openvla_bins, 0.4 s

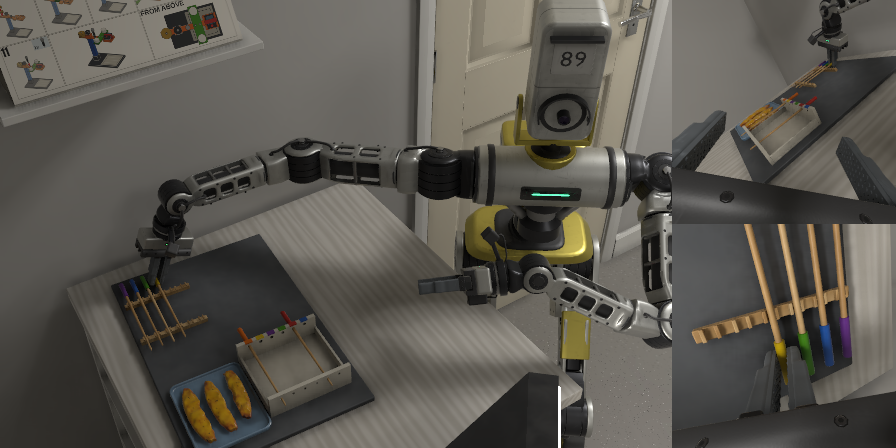R -396 120 1832, -29 84 46, -84 1 -55, 8. L 169 119 1580, -99 12 9, 10 1 100, 110. Base. Camera 1258, -4 -78 -63

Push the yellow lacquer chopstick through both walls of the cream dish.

128 123 124 128 128 128 0 128 128 128 128 128 128 255 128 128 128
